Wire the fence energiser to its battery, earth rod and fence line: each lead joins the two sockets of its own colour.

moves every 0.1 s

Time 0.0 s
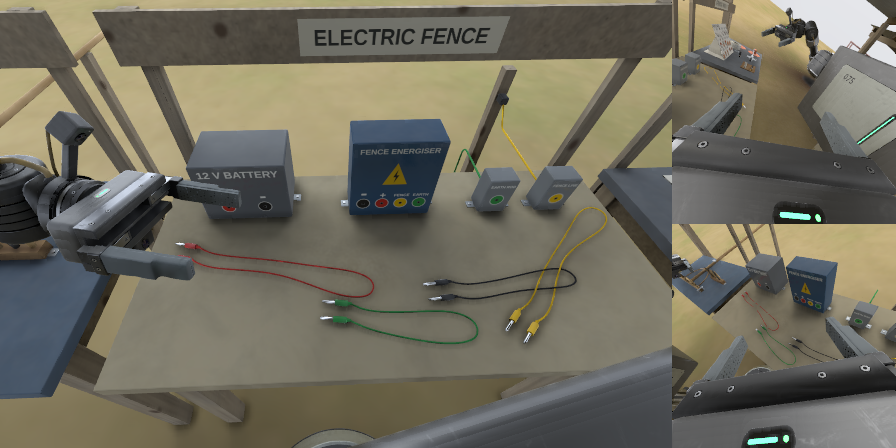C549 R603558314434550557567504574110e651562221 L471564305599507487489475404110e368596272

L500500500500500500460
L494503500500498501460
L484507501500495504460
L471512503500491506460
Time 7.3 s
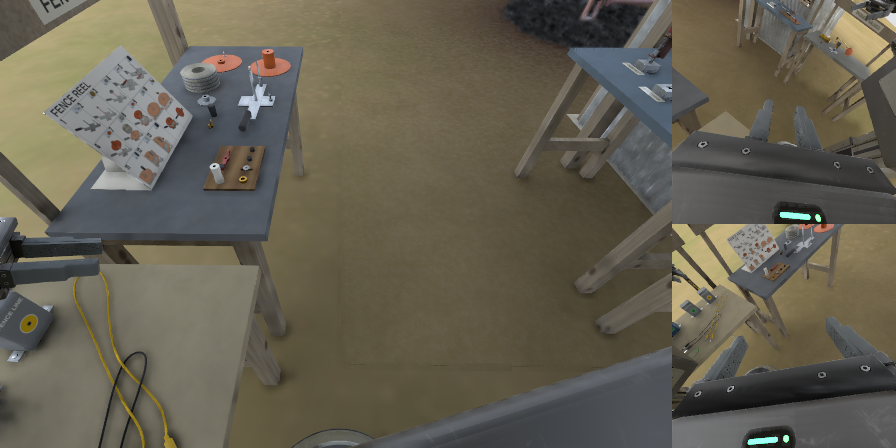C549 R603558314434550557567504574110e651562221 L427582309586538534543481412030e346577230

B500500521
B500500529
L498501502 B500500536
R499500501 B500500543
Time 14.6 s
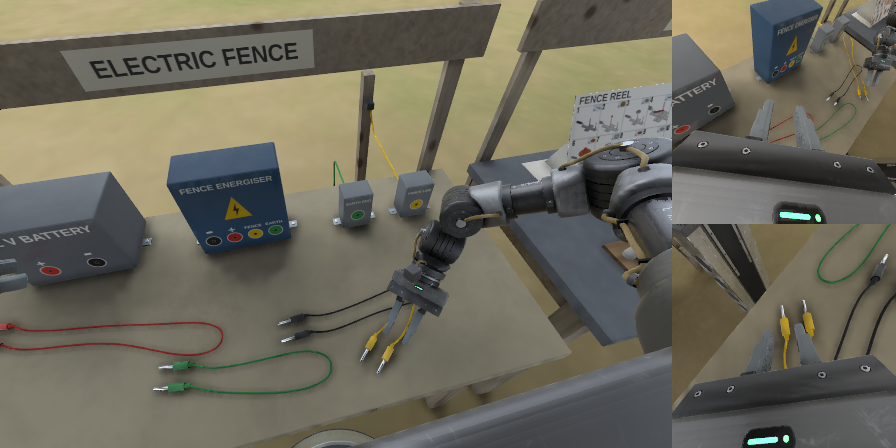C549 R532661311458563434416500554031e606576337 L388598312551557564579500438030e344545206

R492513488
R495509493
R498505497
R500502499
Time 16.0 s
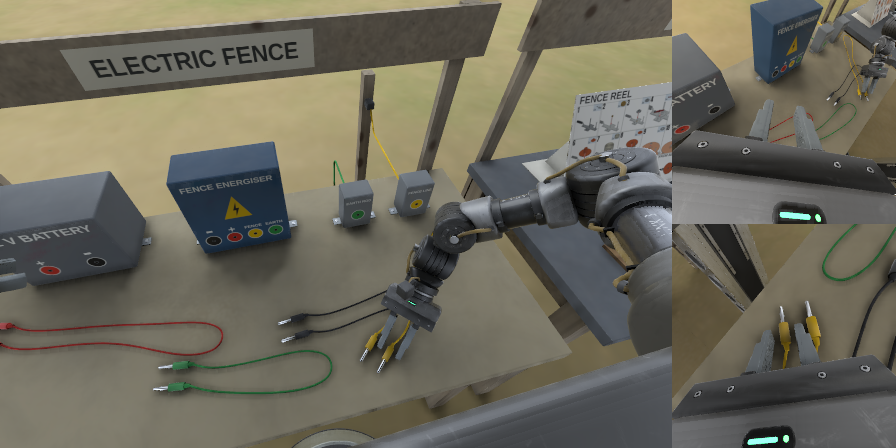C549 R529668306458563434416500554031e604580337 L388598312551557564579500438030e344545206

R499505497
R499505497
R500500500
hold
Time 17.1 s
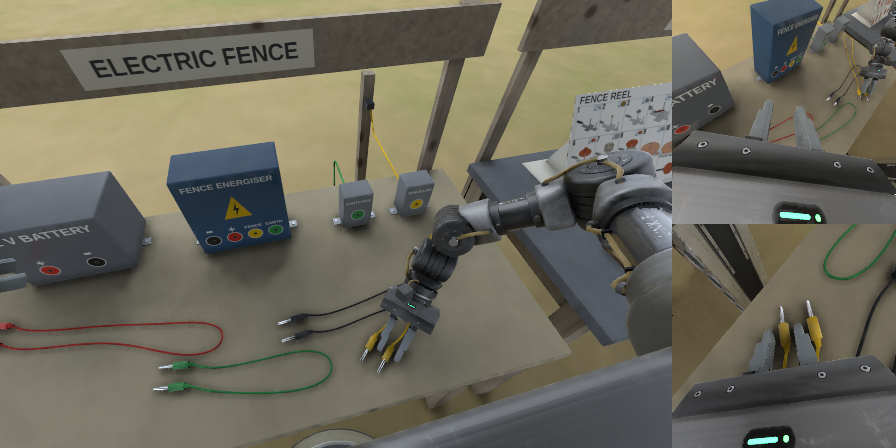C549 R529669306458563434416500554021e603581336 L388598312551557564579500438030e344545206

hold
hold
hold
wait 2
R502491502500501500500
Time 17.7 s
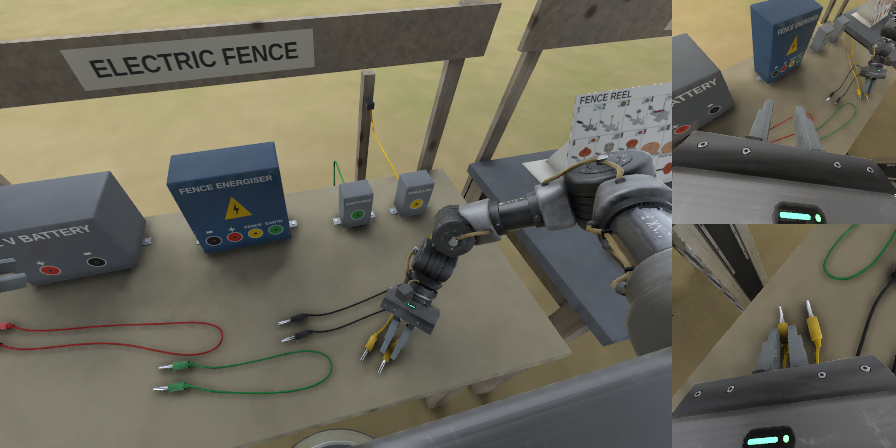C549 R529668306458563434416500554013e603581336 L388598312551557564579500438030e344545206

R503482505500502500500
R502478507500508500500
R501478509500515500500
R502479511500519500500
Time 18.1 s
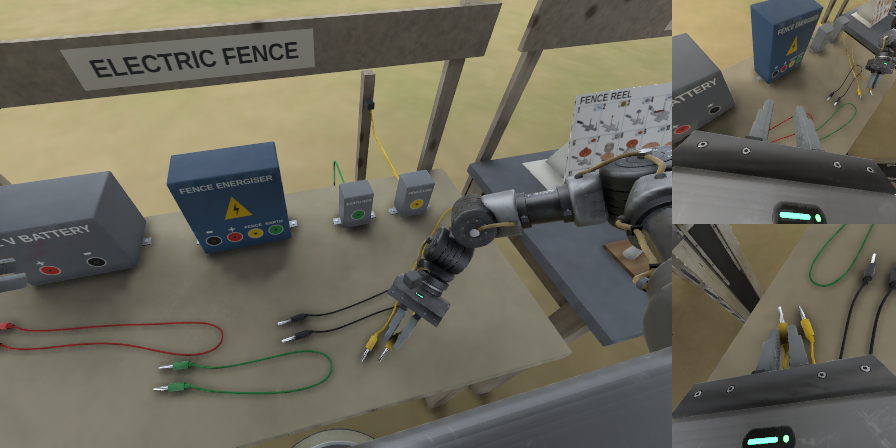C549 R529660308451563440423500563013e612577333 L388598312551557564579500438030e345545205

R503481513500519500500
R504483515500519501500
R505484517500519501500
R506487519500520500500
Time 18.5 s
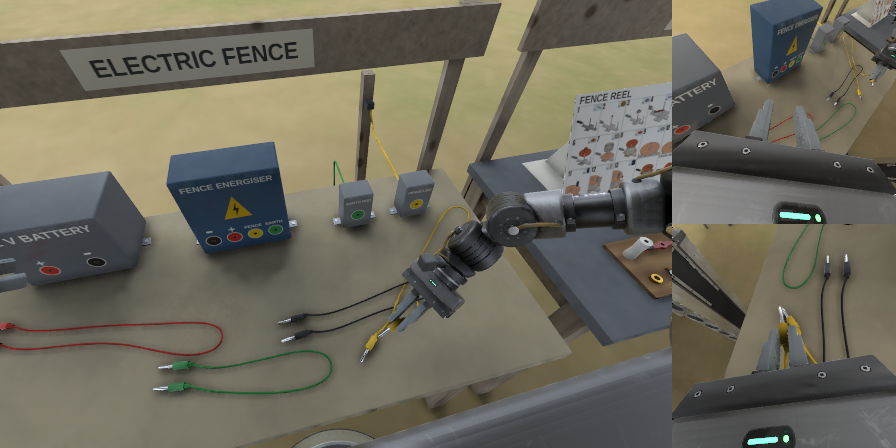C549 R531652316434563459447500584013e625573324 L388598312551557564579500438030e344545205

R507489520500519500500
R508492522500519500500
R509495523500519500500
R510497524500519501500
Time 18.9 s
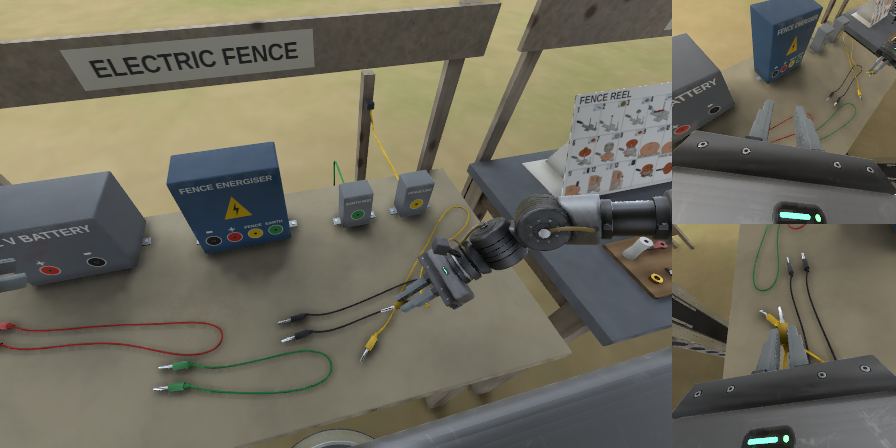C549 R534649324427563476469500595013e634571316 L388598313551557564579500438030e344545206

R510499523500519501500
R510499524500519500500
R510499523500519500500
R511500524500519500500
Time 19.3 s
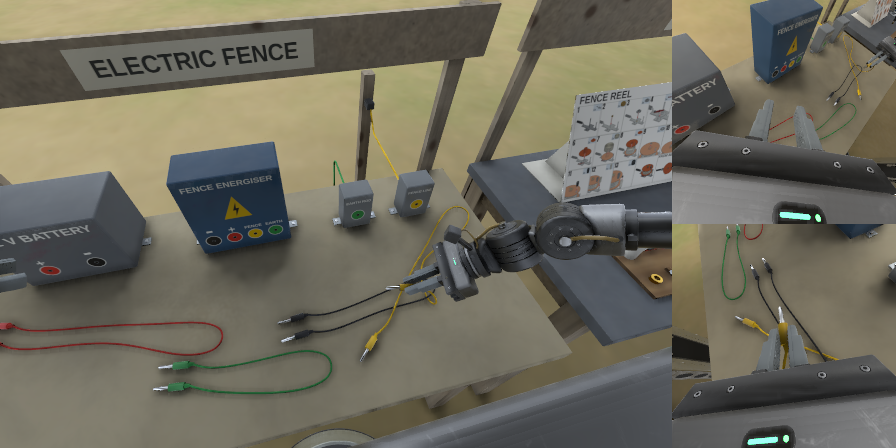C549 R539649335422563499500501600013e639571310 L388598313551557564579500438030e344545206

R511500524501519500500
R511500524501519500500
R511500524500519500500e505497494
R512500523500519500500
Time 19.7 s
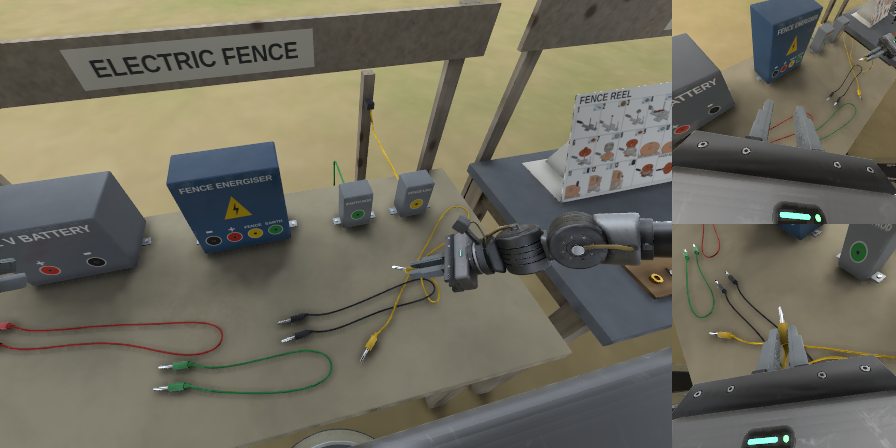C549 R543649344424563518524500597013e642570306 L388598313551557564579500438030e344545206

R512499524500519500500
R512500524500519500500
R513500523500519500500
R513500523500520500500
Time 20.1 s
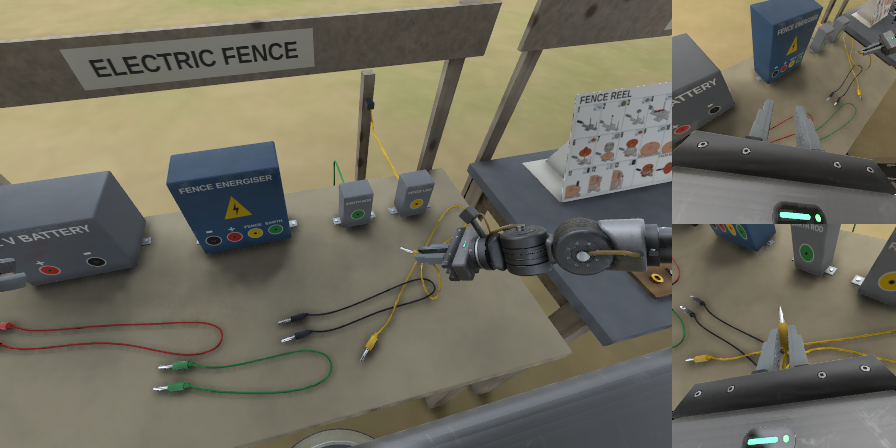C549 R548649354432563538550501587013e643570304 L388598312551557564579500438030e344545206

R513499523501520500500
R513499523501519499500
R513500523500519499500
R513501522500519500500
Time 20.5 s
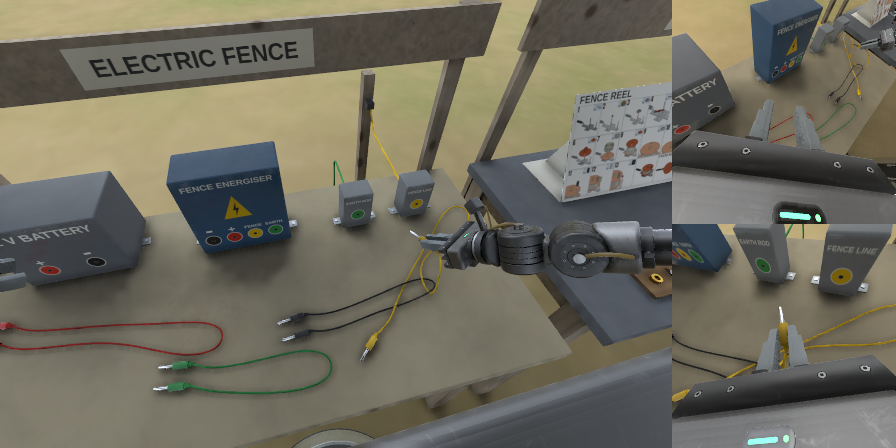C549 R554648364446563556572500569013e642572304 L388598313551557564579500438030e344545206

R513501523500519500500
R513502523500519500500
R511504522500519500500
R510507522500519500500
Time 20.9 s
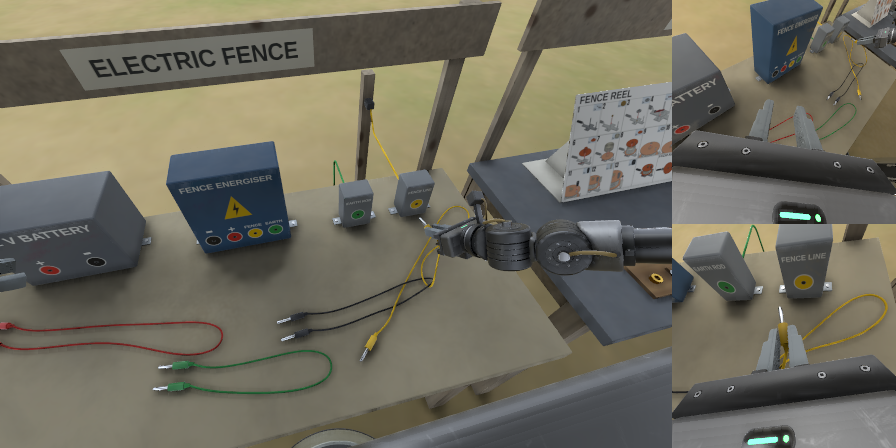C549 R560650375466563570590501543013e639575307 L388598313551557564579500438030e344545206

R509509521500518499500e486509515
R507511519500515499500e485510515
R504513517501512500500e486512512
R502514513
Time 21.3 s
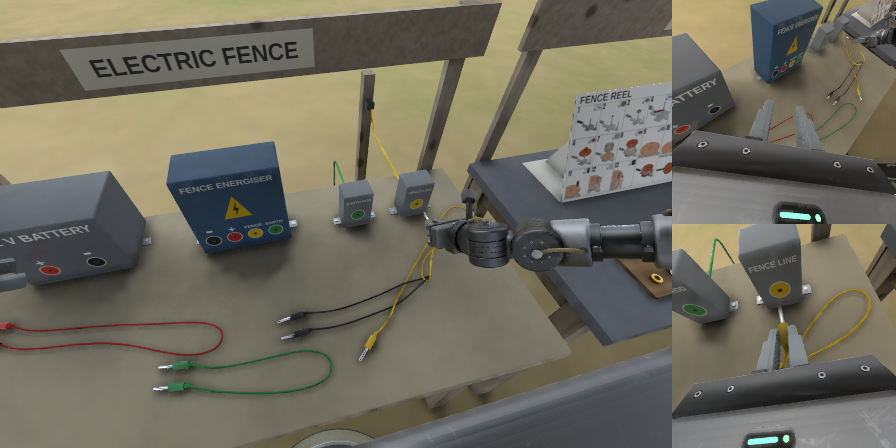C549 R562655383481563576597500524013e634580313 L388598312551557564579500438030e344545205

R500512509500502500500
R500508505
hold
hold
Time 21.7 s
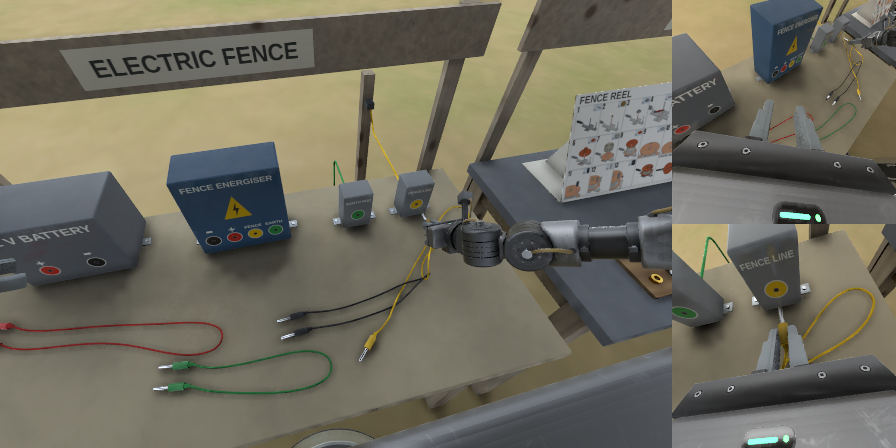C549 R562658385482563575597500524013e631582315 L388598312551557564579500438030e344545206

hold
R498499505
R496499511
R495499514
R496499513
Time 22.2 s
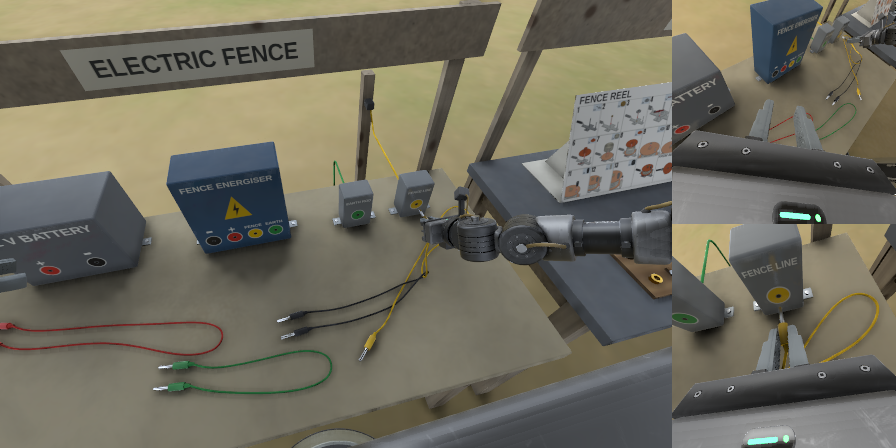C549 R561658389482563575597500524013e630582316 L388598313551557564579500438030e344545206

R497499511
R498500510
R498500510
R498500509
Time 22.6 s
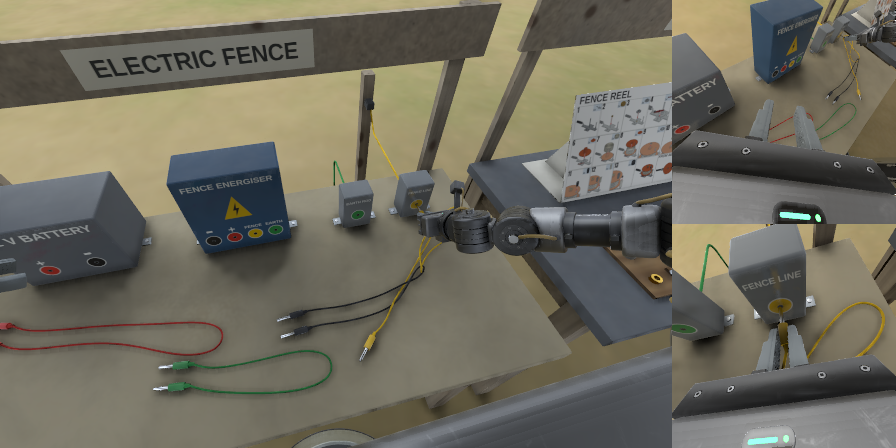C549 R560658393482563575597500524013e627582319 L388598313551557564579500438030e344545206

R498500506
R499499502
hold
hold
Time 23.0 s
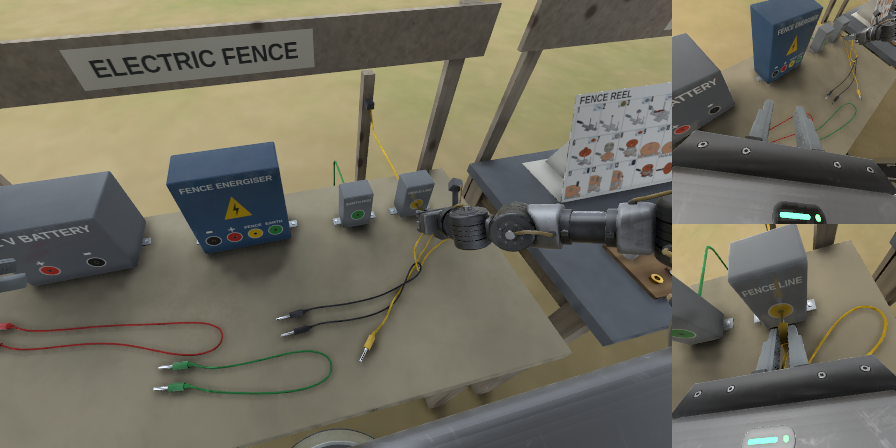C549 R559658395482563575597500523013e627582319 L388598312551557564579500438030e344545205

hold
hold
R498499506
R496499512
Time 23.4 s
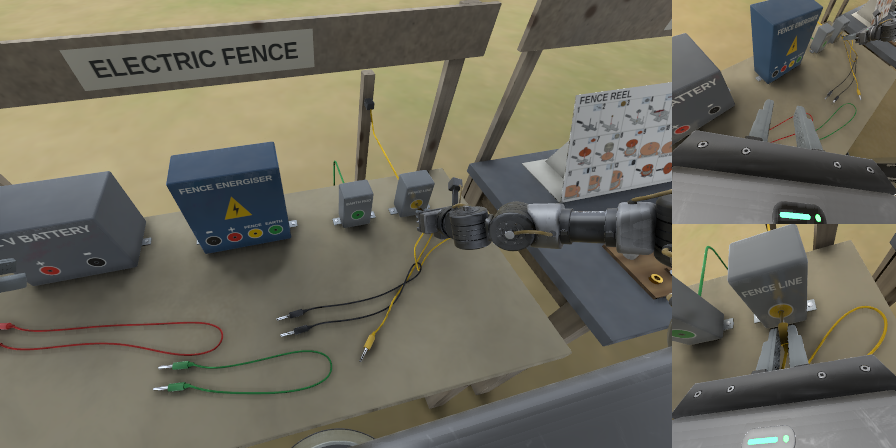C549 R559658396482563575597500524013e626582320 L388598313551557564579500438030e344545206

R496499516
R495499518
R495499518
R495499520
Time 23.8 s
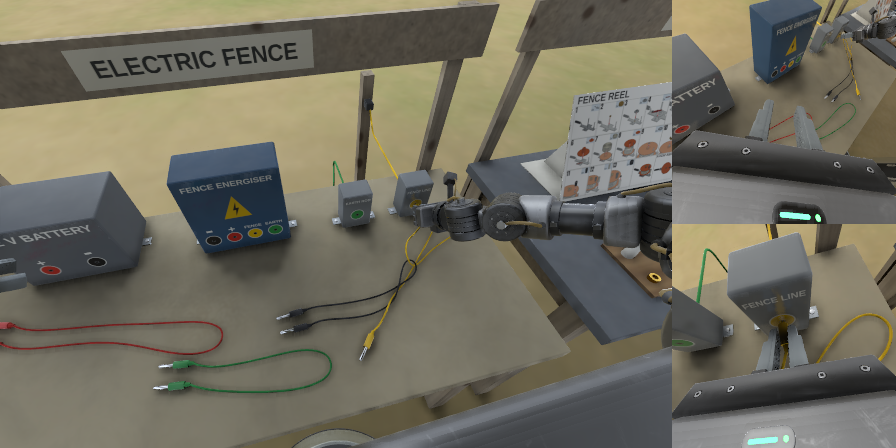C549 R558658401482564574597500524013e623583323 L387598313551557565579500438030e344545207

hold
R496499513 L499501502
hold
hold
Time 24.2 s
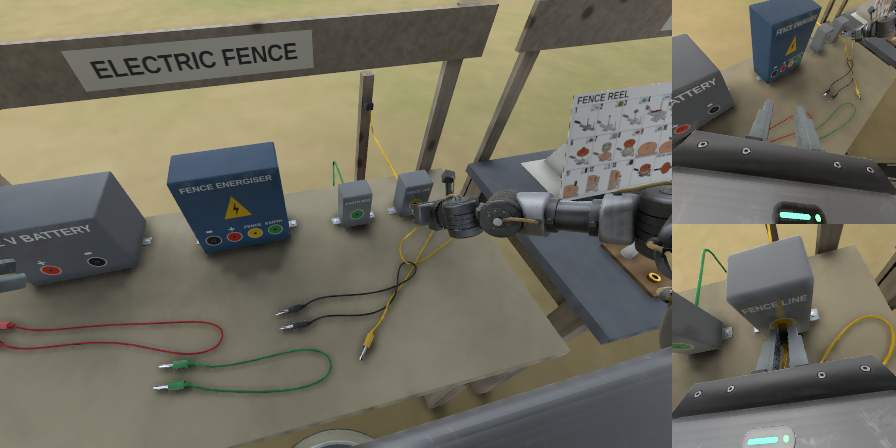C549 R558658402482565574597500524013e622583324 L387598313550557565579500438030e344545207

hold
hold
R498499506
R500499500 L499502504
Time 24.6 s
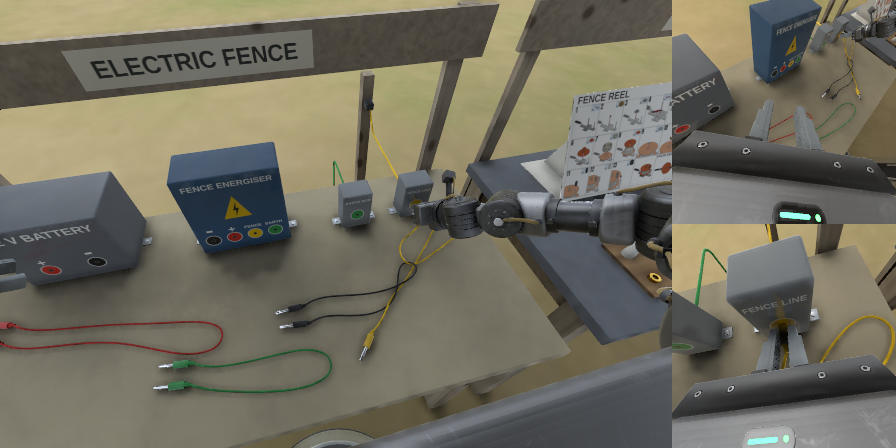C549 R558658401482565574597500524013e623583323 L387598313550557565579500438030e344545206

R500499498
hold
hold
R499498498 L500499500
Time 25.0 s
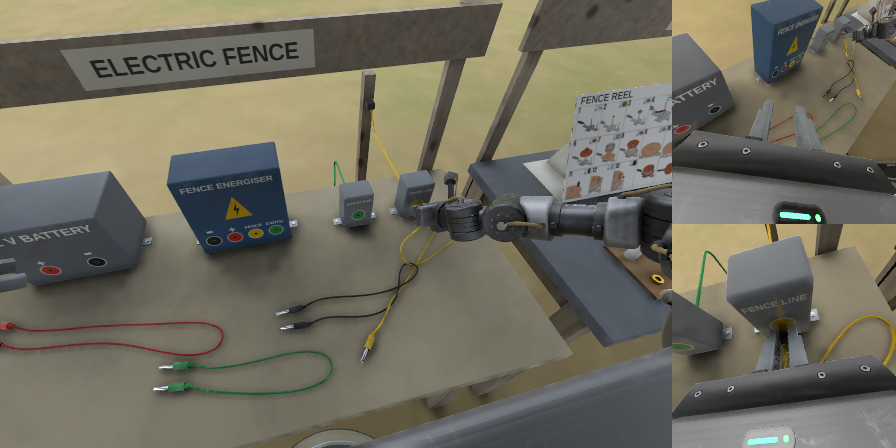C549 R558658400482564575597500523013e624583322 L388598312551557564579500438030e344545205

R500498497 L500500501
L500500500
hold
hold
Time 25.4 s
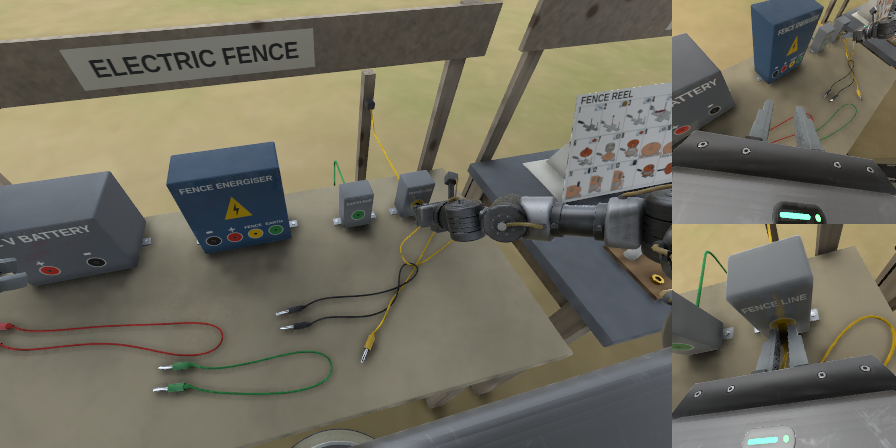C549 R558658400482563575597500524013e624583321 L388598313551557564579500438030e344546205

R500498498
hold
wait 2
R501498498500500500518
hold
